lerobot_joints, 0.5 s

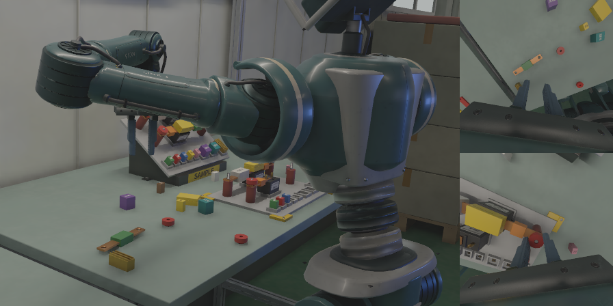R joints 101 53 -113 92 -83 76 165, 492 -305 75, -1 0 -100, 79 -62 -1, 27. L joints 118 70 -102 130 -74 95 34, 328 268 201, -1 1 -100, -43 -90 0, 28. Torso joints 369. Base. Camera -612 906 480, 71 -67 -24, -67 -74 7
{"right_j1.pos": 101.2, "right_j2.pos": 52.9, "right_j3.pos": -113.1, "right_j4.pos": 92.3, "right_j5.pos": -83.5, "right_j6.pos": 76.1, "right_j7.pos": 165.2, "right_grip.pos": 24, "left_j1.pos": 118.2, "left_j2.pos": 70.3, "left_j3.pos": -102.5, "left_j4.pos": 130.0, "left_j5.pos": -73.5, "left_j6.pos": 95.3, "left_j7.pos": 34.0, "left_grip.pos": 25, "t1.pos": 368.7, "forward.pos": 0.0, "left.pos": 0.0, "turn_left.pos": 0.0}

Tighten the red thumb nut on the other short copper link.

{"right_j1.pos": 101.1, "right_j2.pos": 53.0, "right_j3.pos": -112.7, "right_j4.pos": 92.3, "right_j5.pos": -83.6, "right_j6.pos": 76.4, "right_j7.pos": 159.2, "right_grip.pos": 38, "left_j1.pos": 118.2, "left_j2.pos": 70.3, "left_j3.pos": -102.5, "left_j4.pos": 130.0, "left_j5.pos": -73.6, "left_j6.pos": 95.3, "left_j7.pos": 34.0, "left_grip.pos": 25, "t1.pos": 368.8, "forward.pos": -0.2, "left.pos": -0.1, "turn_left.pos": 0.0}
